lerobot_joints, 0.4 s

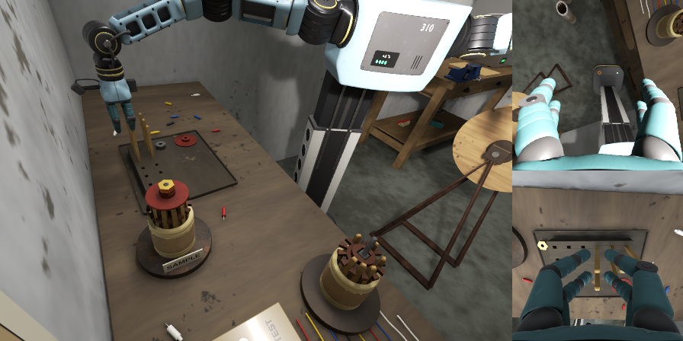R joints 66 108 -97 58 -67 69 -84, 161 -758 999, 0 0 -100, -88 -48 0, 18, tips 19 -17 131, 19 17 131, -19 17 131, -19 -17 131. L joints 120 43 -93 104 -64 101 -27, 421 150 1259, 0 0 -100, 0 -100 0, 112, tips 19 66 131, 19 -66 131, -19 -66 131, -19 66 131. Torso joints 808. Base. Camera 819 -469 1390, -76 13 -63, 7 99 11
{"right_j1.pos": 66.0, "right_j2.pos": 108.0, "right_j3.pos": -97.0, "right_j4.pos": 57.6, "right_j5.pos": -66.7, "right_j6.pos": 69.4, "right_j7.pos": -83.6, "right_grip.pos": 16, "right_thumb_x.pos": 18.6, "right_thumb_y.pos": -17.1, "right_thumb_z.pos": 131.0, "right_index_x.pos": 18.6, "right_index_y.pos": 17.1, "right_index_z.pos": 131.2, "right_middle_x.pos": -18.6, "right_middle_y.pos": 17.2, "right_middle_z.pos": 130.9, "right_ring_x.pos": -18.6, "right_ring_y.pos": -16.8, "right_ring_z.pos": 130.8, "left_j1.pos": 120.4, "left_j2.pos": 43.2, "left_j3.pos": -93.1, "left_j4.pos": 103.7, "left_j5.pos": -64.2, "left_j6.pos": 101.4, "left_j7.pos": -27.4, "left_grip.pos": 100, "left_thumb_x.pos": 18.6, "left_thumb_y.pos": 66.1, "left_thumb_z.pos": 131.0, "left_index_x.pos": 18.6, "left_index_y.pos": -66.1, "left_index_z.pos": 131.0, "left_middle_x.pos": -18.6, "left_middle_y.pos": -66.1, "left_middle_z.pos": 131.0, "left_ring_x.pos": -18.6, "left_ring_y.pos": 66.1, "left_ring_z.pos": 131.0, "t1.pos": 807.9, "forward.pos": 0.0, "left.pos": 0.0, "turn_left.pos": 0.0}

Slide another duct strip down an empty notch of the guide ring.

{"right_j1.pos": 66.1, "right_j2.pos": 106.0, "right_j3.pos": -100.8, "right_j4.pos": 55.9, "right_j5.pos": -64.0, "right_j6.pos": 66.5, "right_j7.pos": -84.5, "right_grip.pos": 16, "right_thumb_x.pos": 18.6, "right_thumb_y.pos": -17.2, "right_thumb_z.pos": 131.0, "right_index_x.pos": 18.6, "right_index_y.pos": 17.2, "right_index_z.pos": 131.2, "right_middle_x.pos": -18.6, "right_middle_y.pos": 17.5, "right_middle_z.pos": 130.8, "right_ring_x.pos": -18.6, "right_ring_y.pos": -16.9, "right_ring_z.pos": 130.8, "left_j1.pos": 120.4, "left_j2.pos": 43.2, "left_j3.pos": -93.0, "left_j4.pos": 103.8, "left_j5.pos": -64.2, "left_j6.pos": 101.4, "left_j7.pos": -27.4, "left_grip.pos": 100, "left_thumb_x.pos": 18.6, "left_thumb_y.pos": 66.1, "left_thumb_z.pos": 131.0, "left_index_x.pos": 18.6, "left_index_y.pos": -66.1, "left_index_z.pos": 131.0, "left_middle_x.pos": -18.6, "left_middle_y.pos": -66.1, "left_middle_z.pos": 131.0, "left_ring_x.pos": -18.6, "left_ring_y.pos": 66.1, "left_ring_z.pos": 131.0, "t1.pos": 807.9, "forward.pos": 0.0, "left.pos": 0.0, "turn_left.pos": 0.0}
